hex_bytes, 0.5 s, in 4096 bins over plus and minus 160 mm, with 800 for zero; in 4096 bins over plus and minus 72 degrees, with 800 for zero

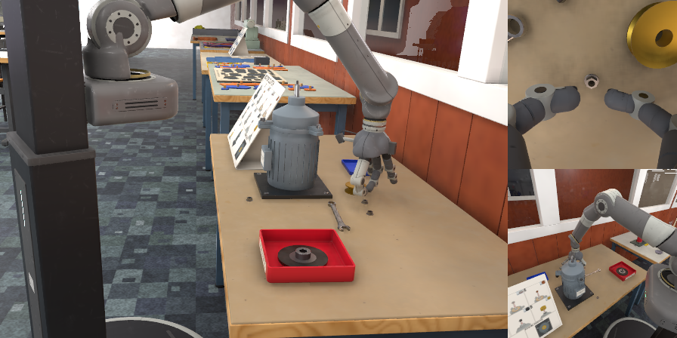R 324 457 1247, 0 100 0, 59 0 81, 24, tips 0 -25 158, 30 123 159, 0 22 160, -30 123 158. Base. Camera 488, 1 31 95, 100 -4 0

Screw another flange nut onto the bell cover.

7FC8039078008007F2D82800800800800800800800800800800800800800800800
